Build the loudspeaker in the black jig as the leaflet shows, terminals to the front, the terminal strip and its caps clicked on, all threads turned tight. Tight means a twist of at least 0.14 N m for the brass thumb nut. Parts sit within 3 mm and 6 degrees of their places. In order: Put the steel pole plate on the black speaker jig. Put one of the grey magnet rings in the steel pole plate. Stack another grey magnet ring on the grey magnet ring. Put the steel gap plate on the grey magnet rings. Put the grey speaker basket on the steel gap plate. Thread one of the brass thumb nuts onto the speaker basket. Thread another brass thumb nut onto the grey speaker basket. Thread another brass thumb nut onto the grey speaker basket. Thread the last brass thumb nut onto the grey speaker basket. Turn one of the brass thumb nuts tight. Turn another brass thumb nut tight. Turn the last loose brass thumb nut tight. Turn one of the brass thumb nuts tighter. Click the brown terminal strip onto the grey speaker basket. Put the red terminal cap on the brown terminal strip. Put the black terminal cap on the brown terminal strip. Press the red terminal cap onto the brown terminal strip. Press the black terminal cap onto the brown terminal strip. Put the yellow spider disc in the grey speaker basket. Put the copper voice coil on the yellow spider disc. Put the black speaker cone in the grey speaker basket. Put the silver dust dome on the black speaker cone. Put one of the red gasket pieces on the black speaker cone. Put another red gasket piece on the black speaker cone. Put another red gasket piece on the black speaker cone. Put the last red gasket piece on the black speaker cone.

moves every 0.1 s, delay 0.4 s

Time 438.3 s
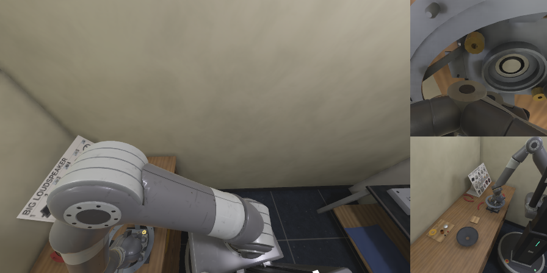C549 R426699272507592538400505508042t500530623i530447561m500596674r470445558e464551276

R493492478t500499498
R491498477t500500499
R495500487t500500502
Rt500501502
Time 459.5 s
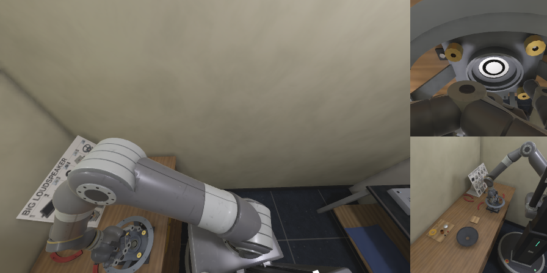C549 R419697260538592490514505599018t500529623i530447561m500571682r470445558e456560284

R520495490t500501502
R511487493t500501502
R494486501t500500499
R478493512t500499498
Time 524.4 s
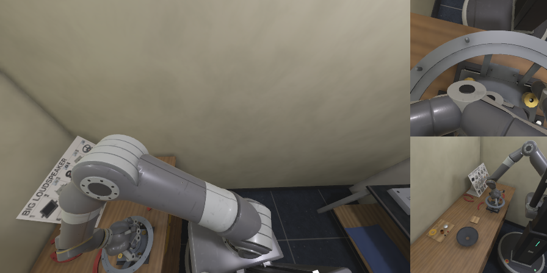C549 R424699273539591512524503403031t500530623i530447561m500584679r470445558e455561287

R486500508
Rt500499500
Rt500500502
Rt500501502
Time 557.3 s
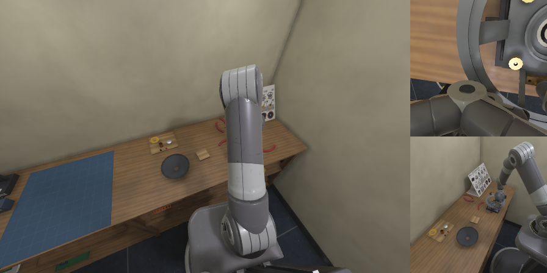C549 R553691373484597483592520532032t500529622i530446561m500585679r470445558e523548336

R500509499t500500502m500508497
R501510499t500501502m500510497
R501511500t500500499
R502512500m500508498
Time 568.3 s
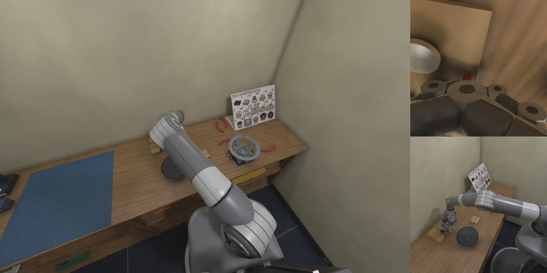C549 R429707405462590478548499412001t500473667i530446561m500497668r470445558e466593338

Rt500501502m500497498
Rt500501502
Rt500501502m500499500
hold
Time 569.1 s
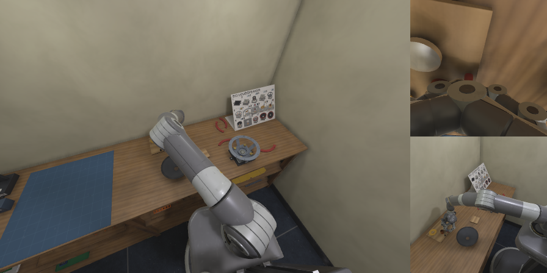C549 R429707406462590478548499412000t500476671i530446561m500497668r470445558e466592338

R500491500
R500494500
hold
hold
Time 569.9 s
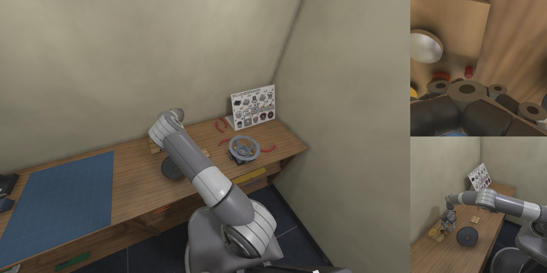C549 R429704405462590478548499412000t500475672i530446561m500497668r470445558e466590337

hold
Rt500497500
Rt500497499
hold
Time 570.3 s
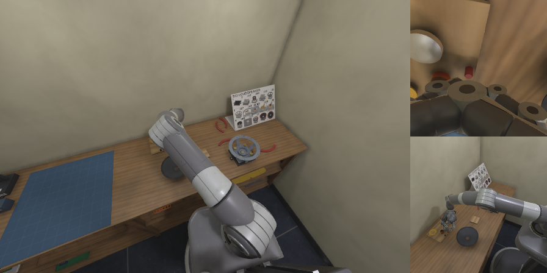C549 R429704405462590478548499412002t500471672i530446561m500496667r470445558e466590337

Rt500497500
Rt500497500
hold
Rt500497500
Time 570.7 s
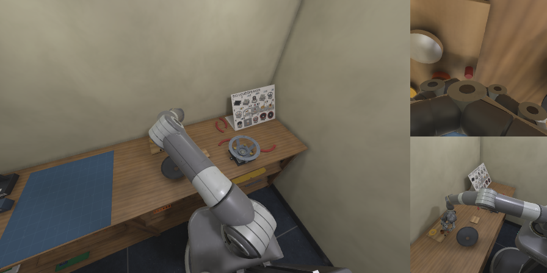C549 R429704405462590478548499412005t500468671i530446561m500496667r470445558e466590337

hold
Rt500497499
hold
Rt500497499
Rt500499499
hold
Rt500501499
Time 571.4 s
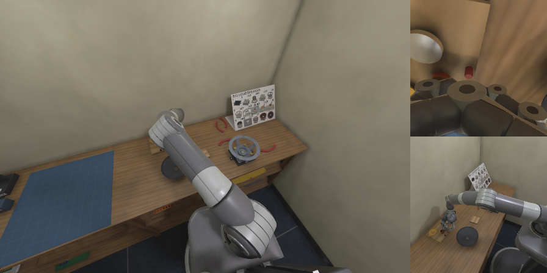C549 R429704405462590478548499412010t500463670i530446561m500496667r470445558e466590337

hold
Rt500501499
Rt500501499
Rt500502499
hold
Rt500502499
R500501500
R500506499
R499510497t500502499
R499509498
R499505500
R500502501t500501499
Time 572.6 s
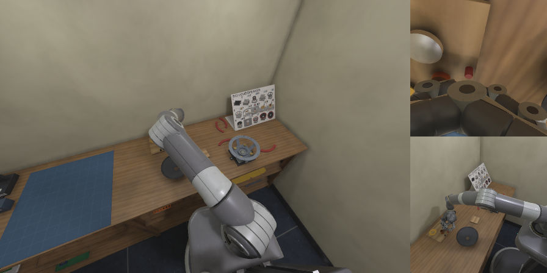C549 R429704405462590478548499412008t500465668i530446561m500496667r470445558e466591337

R500501501t500501499
Rt500501499
Rt500501499
Rt500503499
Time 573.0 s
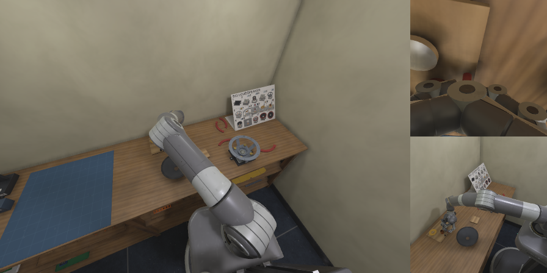C549 R428707405462590478548499412006t500467667i530446561m500496667r470445558e466592337

Rt500503501
hold
Rt500503501
Rt500503501
Rt500504500
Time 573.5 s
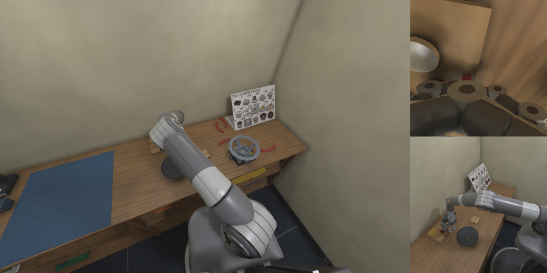C549 R428708405462590478548499412004t500469665i530446561m500496667r470445558e466593337

Rt500504500
Rt500504500
Rt500503501m500498499
Rt500502502m500497498
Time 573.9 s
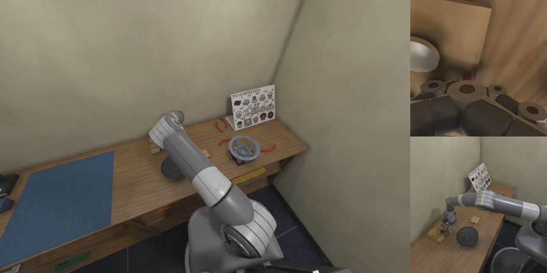C549 R428708405462590478548499412001t500472667i530446561m500497667r470445558e466593337

hold
Rt500501502
hold
hold
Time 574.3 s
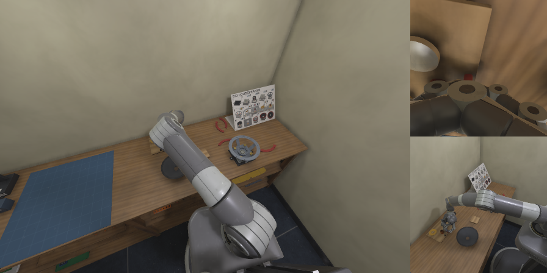C549 R428707405462590478548499412000t500474669i530446561m500498668r470445558e466592337

R500501499
R500498499
R500495499m500499500
R500490500
R500490500
hold
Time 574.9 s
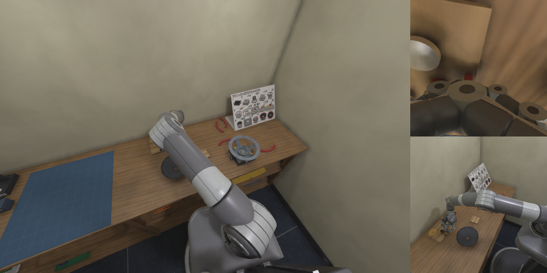C549 R428707405462590478548499412000t500475670i530446561m500496667r470445558e466592337

hold
hold
hold
Rt500494502
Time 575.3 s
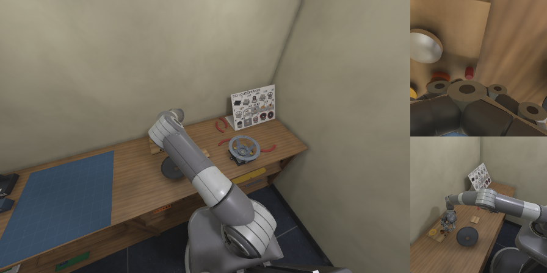C549 R428703405462590478548499412000t500475671i530446561m500497668r470445558e466590337

hold
Rt500494502
Rt500495501
Rt500496500
hold
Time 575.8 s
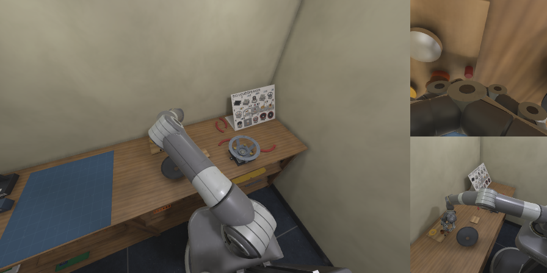C549 R428704405462590478548499412000t500472671i530446561m500496667r470445558e466590336

Rt500497499
hold
Rt500497500
Rt500497500
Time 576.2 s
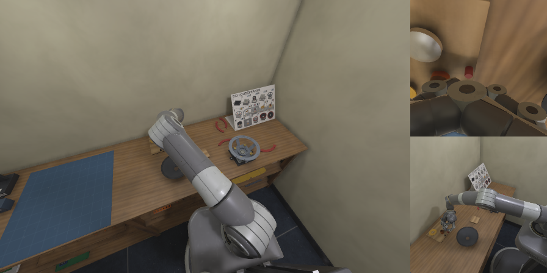C549 R428704405462590478548499412005t500468672i530446561m500496667r470445558e466590336

hold
Rt500497499
hold
hold
hold
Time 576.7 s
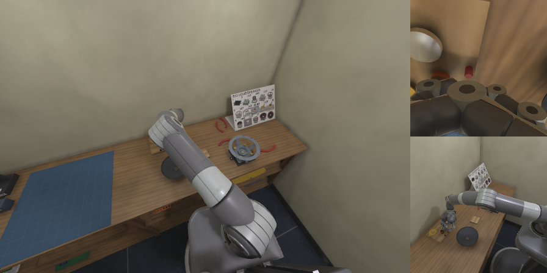C549 R428704405462590478548499412009t500463671i530446561m500496667r470445558e466590336

hold
Rt500501499
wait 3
Rt500501499
hold
hold
R500506498t500501499
R500512497t500501499
R499511498t500501499
R499505501t500502499
R500502501
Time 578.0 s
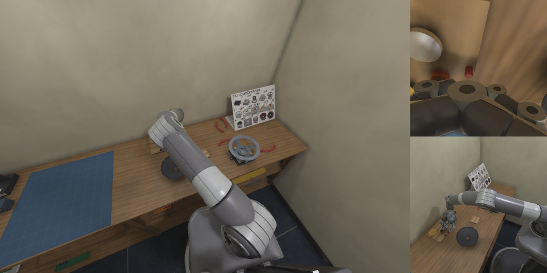C549 R428704405462590478548499412008t500464669i530446561m500496667r470445558e466590337

hold
Rt500502499
hold
Rt500506499
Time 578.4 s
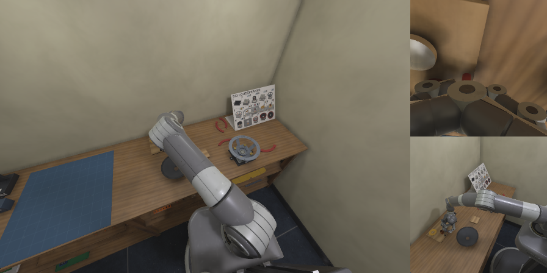C549 R428708404462590478548499412007t500466667i530446561m500496667r470445558e466592337

Rt500505500
Rt500504500
Rt500504500
Rt500505499m500500499
hold
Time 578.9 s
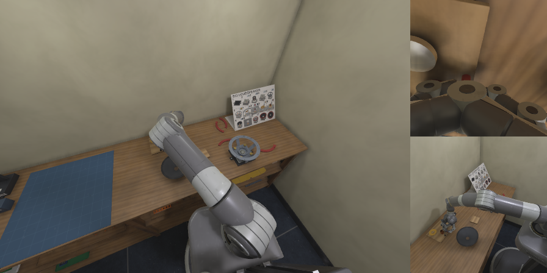C549 R428708404462590478548499412003t500469667i530446561m500496667r470445558e466592337

hold
Rm500498499
Rm500497498
Rm500497499
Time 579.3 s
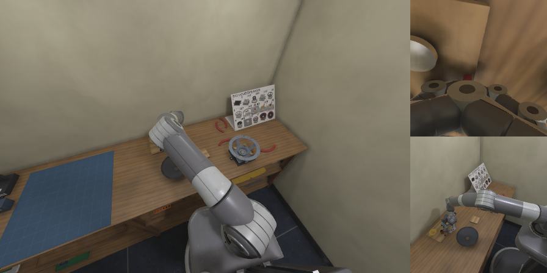C549 R428708404462590478548499412001t500473667i530446561m500498668r470445558e466592337

hold
hold
R500498500
R500495500
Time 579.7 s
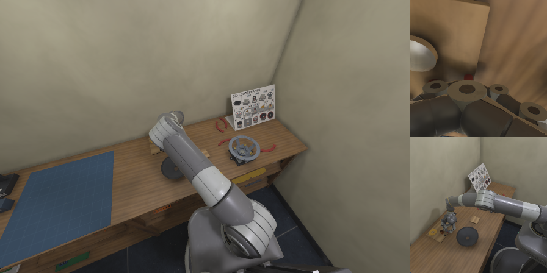C549 R428708404462590478548499412001t500474666i530446561m500498668r470445558e466592337

R500491500m500498499
R500489500
R500492500
hold
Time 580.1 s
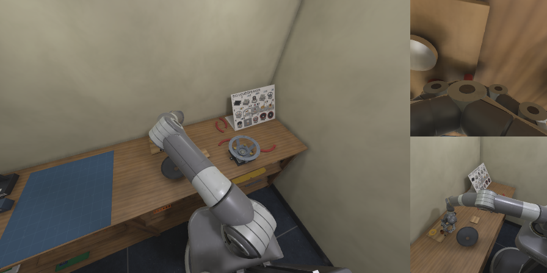C549 R428707404462590478548499412000t500475666i530446561m500497668r470445558e466592337

hold
Rt500498500
Rt500498500
Rt500498500
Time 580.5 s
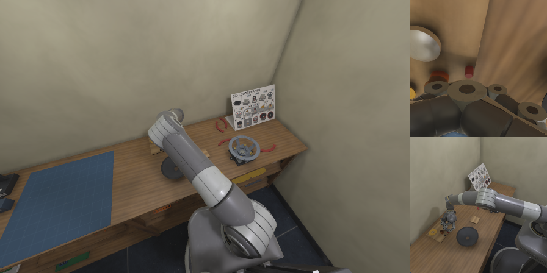C549 R428704404462590478548499412000t500475665i530446561m500496667r470445558e466590336

Rt500498500
Rt500498500
Rt500498500
Rt500498500
Rt500498500
Rt500498500
Rt500498500
hold
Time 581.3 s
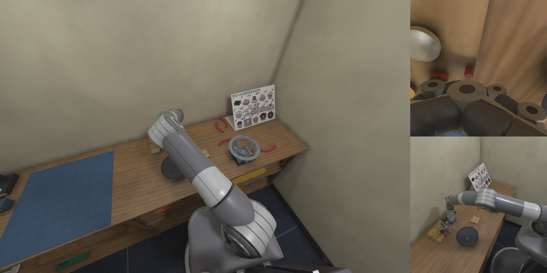C549 R428704404462590478548499412003t500469666i530446561m500496667r470445558e466590336

hold
R501506499
R501511498499500500500
R500510498
R499505500t500499501
R500502501
hold
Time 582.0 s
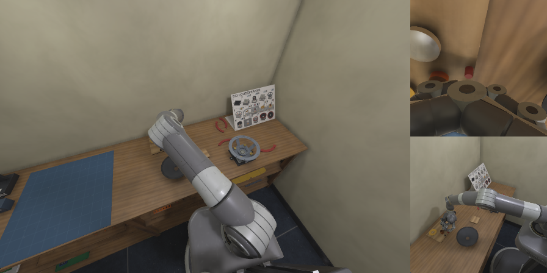C549 R428706404462590477548498412004t500468666i530446561m500496667r470445558e466591337

hold
hold
Rt500505499
Rt500504500
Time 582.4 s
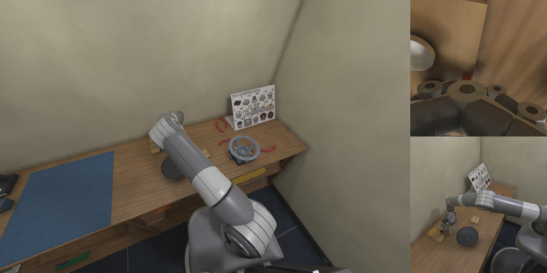C549 R428708404462590477548498412005t500467667i530446561m500496667r470445558e466593337

Rt500504500
Rt500504500
Rt500505500
Rt500505499m500500499
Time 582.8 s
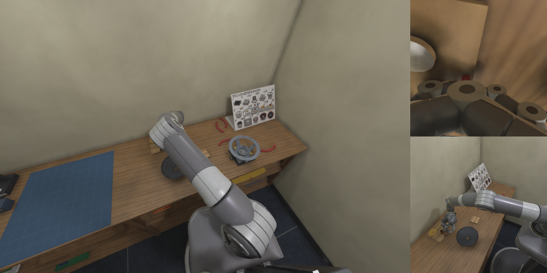C549 R428708404462590477548498412002t500471667i530446561m500496667r470445558e466592337

Rt500505500
Rt500503501
Rt500502502m500497498
hold
hold
